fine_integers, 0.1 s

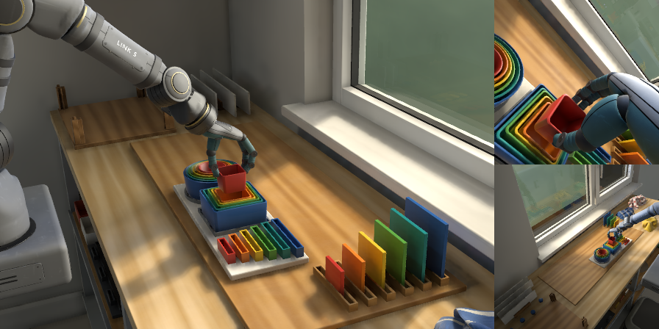R 511 -6 135, 2 -1 -100, 100 -4 2, 45, tips 12 11 105, 18 68 105, 4 69 105. Base. Camera 114 -1122 651, 33 86 -39, 92 -38 -4
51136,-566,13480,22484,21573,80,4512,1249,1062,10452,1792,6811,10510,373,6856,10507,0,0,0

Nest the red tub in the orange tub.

50911,-857,13158,22714,21227,236,3058,1298,2367,10322,1768,5991,10432,372,6469,10438,2,3,0
